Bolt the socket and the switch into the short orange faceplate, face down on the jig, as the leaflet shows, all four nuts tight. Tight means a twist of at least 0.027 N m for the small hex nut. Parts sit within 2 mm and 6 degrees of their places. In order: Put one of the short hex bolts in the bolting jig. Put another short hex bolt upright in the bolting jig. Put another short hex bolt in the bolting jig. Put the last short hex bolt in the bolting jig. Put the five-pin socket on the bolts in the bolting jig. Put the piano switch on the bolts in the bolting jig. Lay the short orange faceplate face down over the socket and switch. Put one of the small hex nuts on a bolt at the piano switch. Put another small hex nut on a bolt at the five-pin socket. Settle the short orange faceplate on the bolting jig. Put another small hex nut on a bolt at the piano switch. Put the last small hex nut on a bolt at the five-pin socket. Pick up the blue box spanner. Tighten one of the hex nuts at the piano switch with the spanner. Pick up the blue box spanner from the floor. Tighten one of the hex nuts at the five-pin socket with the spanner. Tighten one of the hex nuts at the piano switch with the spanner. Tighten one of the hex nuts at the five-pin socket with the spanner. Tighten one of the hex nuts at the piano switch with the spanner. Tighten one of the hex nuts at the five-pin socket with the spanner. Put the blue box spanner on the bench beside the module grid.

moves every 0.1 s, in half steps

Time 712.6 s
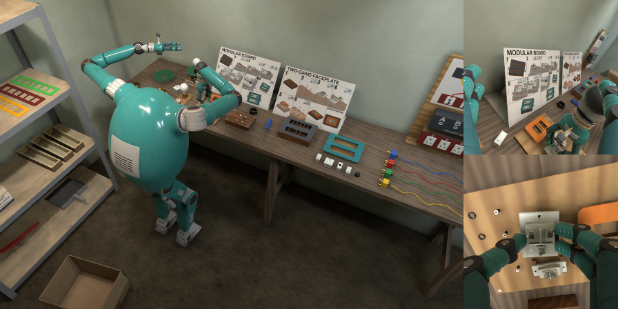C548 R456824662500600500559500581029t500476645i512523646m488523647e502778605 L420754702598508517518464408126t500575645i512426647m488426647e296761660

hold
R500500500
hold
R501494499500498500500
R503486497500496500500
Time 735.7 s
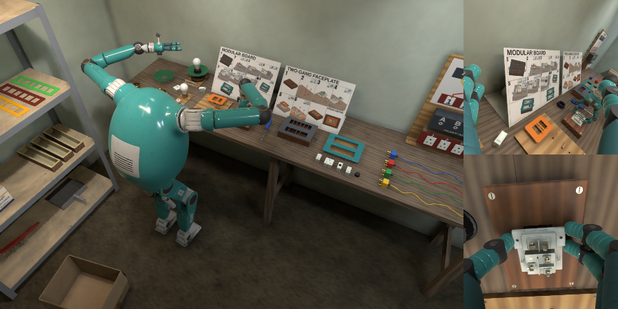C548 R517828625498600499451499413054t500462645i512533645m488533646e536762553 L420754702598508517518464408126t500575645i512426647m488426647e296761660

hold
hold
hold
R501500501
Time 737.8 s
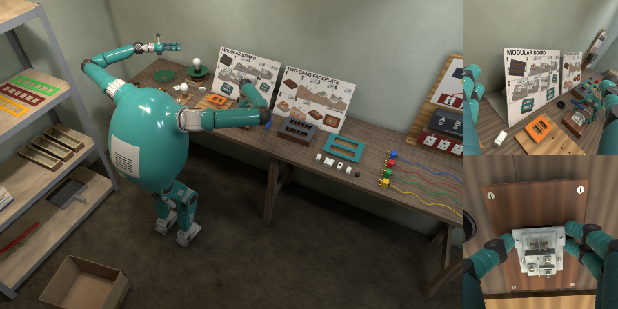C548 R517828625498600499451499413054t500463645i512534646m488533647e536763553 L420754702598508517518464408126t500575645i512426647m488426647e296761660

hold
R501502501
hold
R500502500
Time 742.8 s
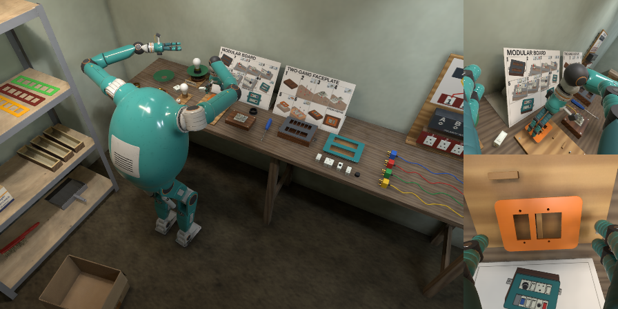C548 R475824678500600500412500548118t500431646i512567647m488567647e501770608 L420754702598508517518464408126t500575645i512426647m488426647e296761660

hold
R500514500
R500528500e500506500
R500530500
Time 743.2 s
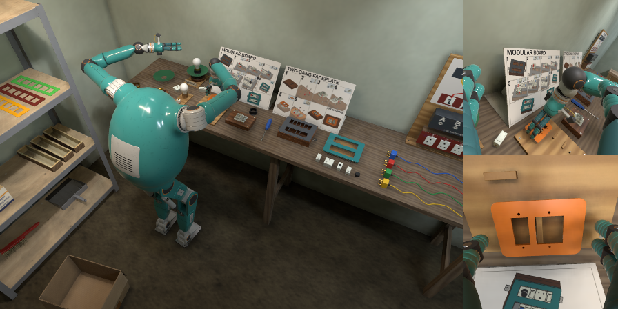C548 R475828678500600500412500548118t500431646i512567647m488567647e501771607 L420754702598508517518464408126t500575645i512426647m488426647e296761660

R500524500
R500524500
R500522500
R500514500
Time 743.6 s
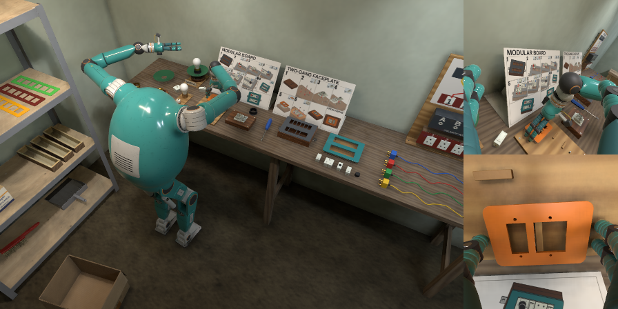C548 R475832678500600500412500548118t500431646i512567647m488567647e500773607 L420754702598508517518464408126t500575645i512426647m488426647e296761660

hold
hold
hold
R500498500
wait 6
Rt500505500i500495500m500495500
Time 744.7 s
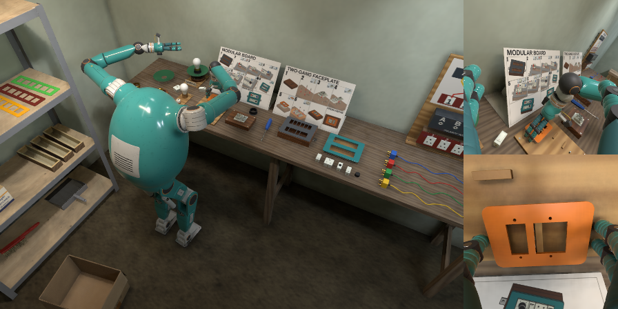C548 R475832678500600500412500548118t500432646i512567647m488567647e500773607 L420754702598508517518464408126t500575645i512426647m488426647e296761660

hold
Ri500495500m500495500
Rt500503500i500495500m500495500
Ri500495500m500495500
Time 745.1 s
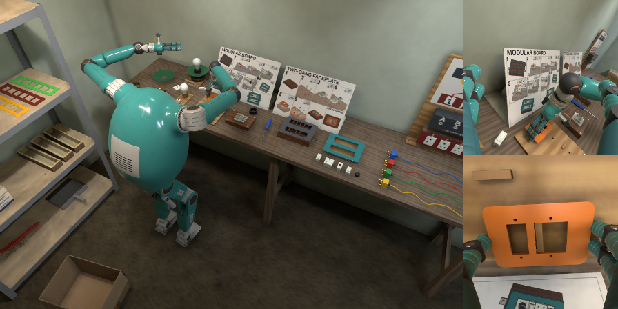C548 R475832678500600500412500548107t500436646i512560647m488560647e500773607 L420754702598508517518464408126t500575645i512426647m488426647e296761660

Rt500498500i500495500m500495500
Rt500502500i500499500m500499500
Rt500507502i500498501m500497501
R500498500t500512502i500496501m500496501
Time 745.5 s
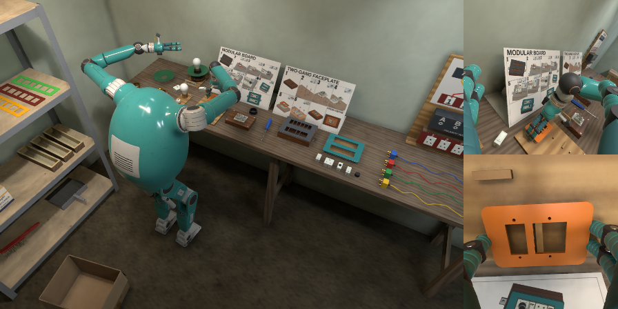C548 R475832678500600500412500548106t500436646i512559647m488559647e500773607 L420754702598508517518464408126t500575645i512426647m488426647e296761660

R500494500t500510502m500494501
R500484500t500510501i500491501m500491501
R500472500
R500466500
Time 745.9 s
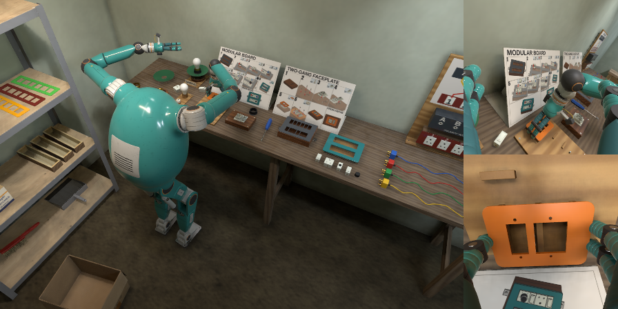C548 R475828678500600500412500548105t500437646i512559647m488559647e501772607 L420754702598508517518464408126t500575645i512426647m488426647e296761660

R499464501
R500472500
R500488500
hold
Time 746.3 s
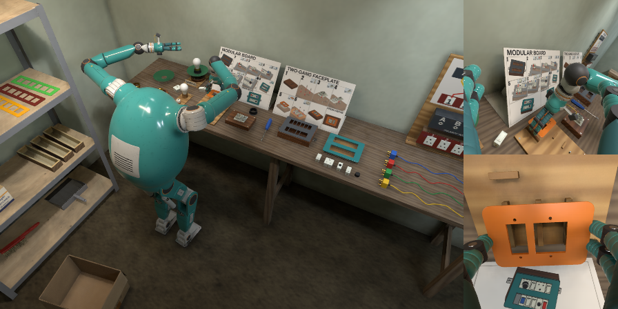C548 R475824678500600500412500548105t500437646i512559647m488559647e501769608 L420754702598508517518464408126t500575645i512426647m488426647e296761660

hold
R501488499
R504478493
R522476471
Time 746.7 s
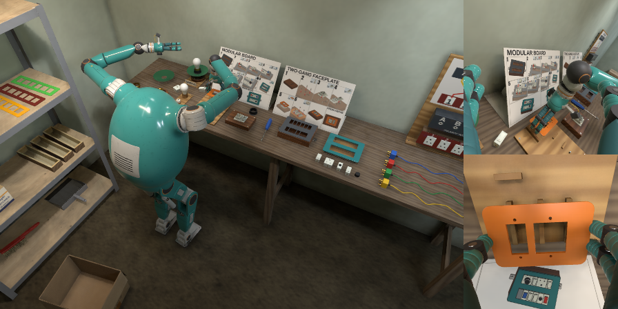C548 R476821676500600500412500548105t500437646i512559647m488559647e502768607 L420754702598508517518464408126t500575645i512426647m488426647e296761660

R540482447
R552490431
R556498424
R557500422e563500428
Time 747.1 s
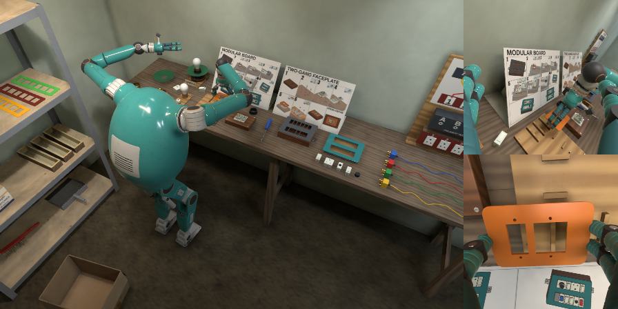C548 R487819661500600501412500548105t500437646i512559647m488559647e515769595 L420754702598508517518464408126t500575645i512426647m488426647e296762660

R556500424e558496425
R556500424e550496424
R557502422
R559500424
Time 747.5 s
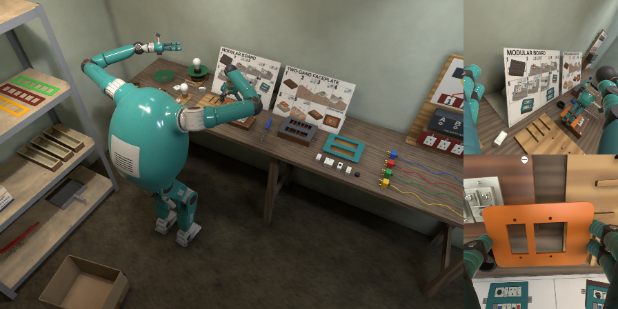C548 R498819647500600501412500548105t500437646i512559647m488559647e527768578 L420754702598508517518464408126t500575645i512426647m488426647e296762660

R558502425
R553504429
R547508437
R530514460
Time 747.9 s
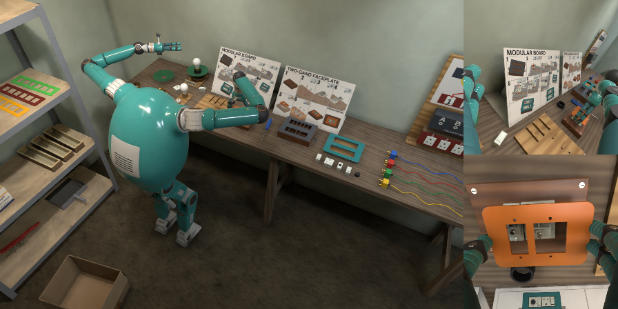C548 R510820631500600501412500548105t500437646i512559647m488559647e534766560 L420754702598508517518464408126t500575645i512426647m488426647e296762660

R514520480497500500500
hold
R501504501
hold
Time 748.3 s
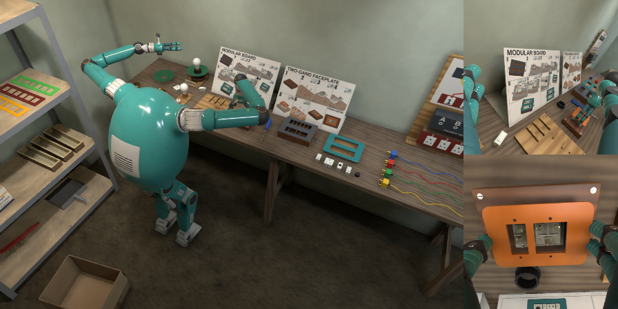C548 R512822629500600499412500548105t500437646i512559647m488559647e534767558 L420754702598508517518464408126t500575645i512426647m488426647e296761660

R500500500
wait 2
R501502499
R503504500500498500500
R503508500
R500512500
